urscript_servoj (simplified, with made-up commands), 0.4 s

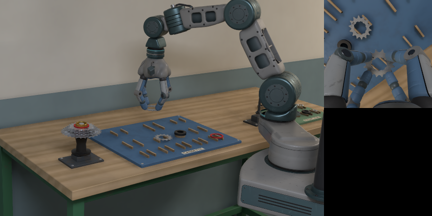R joints 56 -60 24 87 1 69 27, 575 -104 104, 1 -1 -100, 92 -40 1, 46, tips 0 -30 157, 33 0 158, 0 35 158, -31 0 158. Torso joints 508. Base. Camera -258 1447 605, 44 -85 -28, -88 -47 5
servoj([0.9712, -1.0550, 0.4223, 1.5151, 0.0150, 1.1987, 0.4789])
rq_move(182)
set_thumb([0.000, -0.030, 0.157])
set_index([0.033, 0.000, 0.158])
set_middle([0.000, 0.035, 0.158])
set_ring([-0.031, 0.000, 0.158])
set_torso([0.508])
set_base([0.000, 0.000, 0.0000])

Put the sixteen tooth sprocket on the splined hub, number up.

servoj([0.8331, -1.0951, 0.4486, 1.4026, -0.0069, 1.2875, 0.6853])
rq_move(206)
set_thumb([0.000, -0.022, 0.154])
set_index([0.021, 0.000, 0.153])
set_middle([0.000, 0.022, 0.154])
set_ring([-0.020, 0.000, 0.153])
set_base([0.000, 0.000, 0.0002])
